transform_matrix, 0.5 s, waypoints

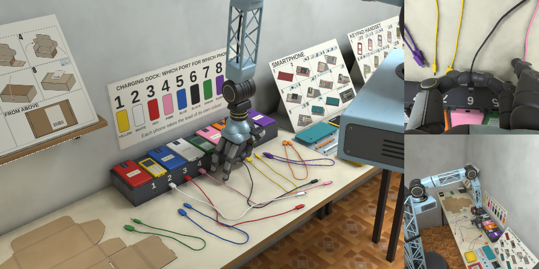R 637 -247 33, 4 -3 -100, 28 96 -1, 0, tips 0 -12 158, 30 94 176, 0 7 161, -30 95 176. Base. Camera 17 808 822, 52 -71 -48, -83 -55 -8
matrix: -0.958 0.284 0.044 0.637 0.283 0.959 -0.028 -0.247 -0.050 -0.014 -0.999 0.033; gripper: 0.000; thumb: 0.000 -0.012 0.158; index: 0.030 0.094 0.176; middle: 0.000 0.007 0.161; ring: -0.030 0.095 0.176
base: 0.000 0.000 0.000

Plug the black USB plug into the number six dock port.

matrix: -0.955 0.292 0.045 0.642 0.291 0.956 -0.037 -0.249 -0.054 -0.022 -0.998 0.027; thumb: 0.000 -0.005 0.154; middle: 0.000 -0.004 0.154; ring: -0.030 0.094 0.176
